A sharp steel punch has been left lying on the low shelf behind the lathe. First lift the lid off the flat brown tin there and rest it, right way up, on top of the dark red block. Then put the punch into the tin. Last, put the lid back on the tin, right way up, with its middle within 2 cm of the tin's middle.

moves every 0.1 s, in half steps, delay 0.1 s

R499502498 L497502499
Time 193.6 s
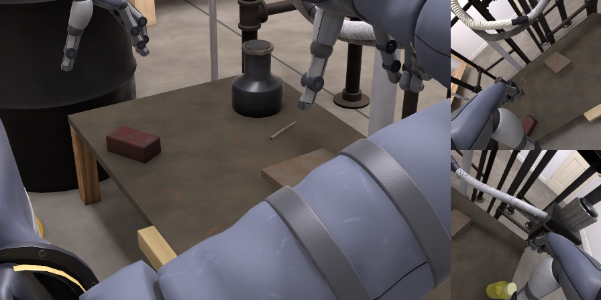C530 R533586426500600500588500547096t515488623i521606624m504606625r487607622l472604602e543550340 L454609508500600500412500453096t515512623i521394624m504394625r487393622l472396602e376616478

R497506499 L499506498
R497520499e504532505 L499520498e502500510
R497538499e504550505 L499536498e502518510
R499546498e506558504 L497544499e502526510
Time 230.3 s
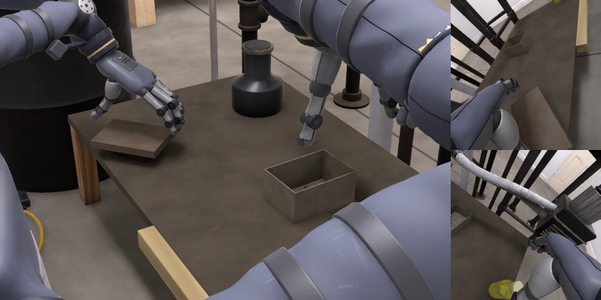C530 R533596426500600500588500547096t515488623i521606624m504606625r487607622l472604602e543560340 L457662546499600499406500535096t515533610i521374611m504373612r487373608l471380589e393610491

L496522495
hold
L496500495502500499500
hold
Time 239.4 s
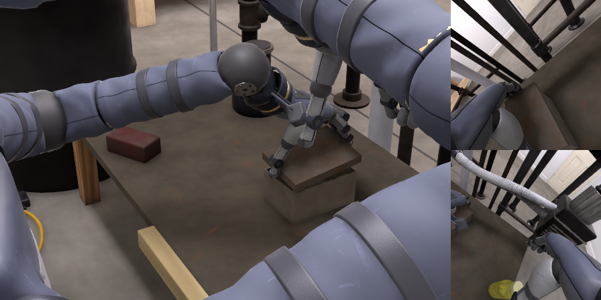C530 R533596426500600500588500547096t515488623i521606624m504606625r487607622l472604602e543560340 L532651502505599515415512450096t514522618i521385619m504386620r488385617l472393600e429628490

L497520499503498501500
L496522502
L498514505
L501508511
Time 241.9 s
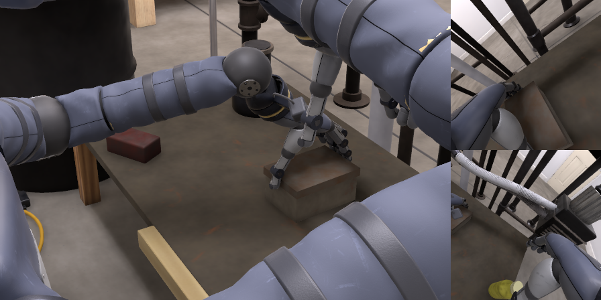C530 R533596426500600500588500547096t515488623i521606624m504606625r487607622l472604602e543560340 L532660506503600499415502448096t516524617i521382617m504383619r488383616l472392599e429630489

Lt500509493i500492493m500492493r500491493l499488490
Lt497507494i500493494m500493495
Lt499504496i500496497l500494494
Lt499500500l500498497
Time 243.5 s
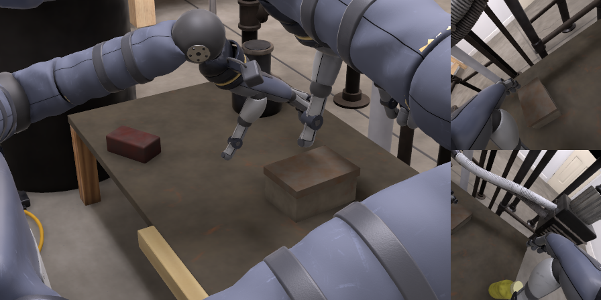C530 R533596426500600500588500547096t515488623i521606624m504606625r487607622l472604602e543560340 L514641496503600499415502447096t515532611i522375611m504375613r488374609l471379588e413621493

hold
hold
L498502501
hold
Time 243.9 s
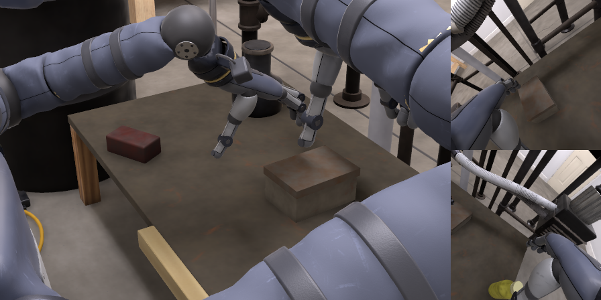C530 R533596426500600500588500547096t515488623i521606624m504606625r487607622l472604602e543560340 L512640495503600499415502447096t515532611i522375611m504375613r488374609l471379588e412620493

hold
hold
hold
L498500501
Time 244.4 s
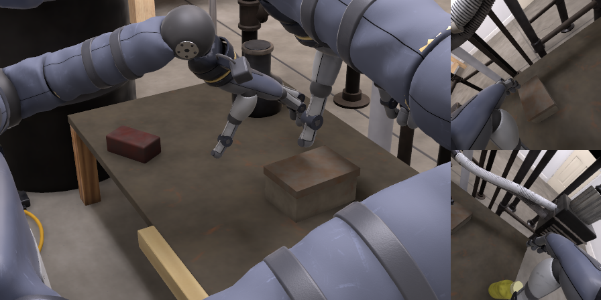C530 R533596426500600500588500547096t515488623i521606624m504606625r487607622l472604602e543560340 L512640495503600499415502447096t515532611i522375611m504375613r488374609l471379588e412620493

hold
L497502499
done
